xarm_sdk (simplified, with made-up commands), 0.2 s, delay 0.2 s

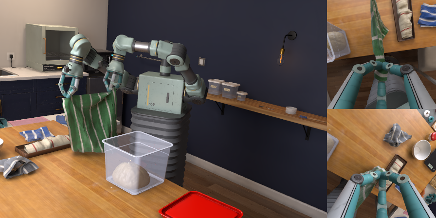R 625 -292 1220, 24 -13 -96, -35 -94 4, 0, tips 0 -9 146, 4 1 143, -6 6 145. L 410 -177 1223, 22 -12 -97, -13 -99 9, 0, tips 0 9 144, 6 0 143, -8 -4 144. Base. Camera 1930 513 1579, -93 -25 -25, -28 96 9
right.set_servo_cartesian([625.1, -292.3, 1219.7, 177.7, -15.5, -19.9])
right.set_gripper_position(0)
right.move_thumb(0.0, -8.8, 145.6)
right.move_index(3.6, 1.1, 142.9)
right.move_middle(-6.0, 5.9, 144.8)
left.set_servo_cartesian([409.6, -176.9, 1222.6, 174.7, -13.2, -6.1])
left.set_gripper_position(2)
left.move_thumb(0.0, 8.5, 144.1)
left.move_index(6.4, -0.5, 143.2)
left.move_middle(-8.4, -4.5, 143.9)
base.move(0.0, 0.0, 0.0)

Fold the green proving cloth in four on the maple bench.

right.set_servo_cartesian([626.4, -291.4, 1226.3, 177.6, -15.5, -19.9])
right.move_thumb(0.0, 0.2, 140.6)
right.move_index(-3.7, -1.6, 138.9)
right.move_middle(3.3, -2.0, 138.5)
left.set_servo_cartesian([410.1, -175.5, 1228.7, 174.8, -13.1, -6.3])
left.set_gripper_position(0)
left.move_thumb(0.0, 0.9, 140.0)
left.move_index(-4.6, 2.7, 137.0)
left.move_middle(3.1, 1.1, 137.3)
base.move(-0.1, 0.1, 0.0)
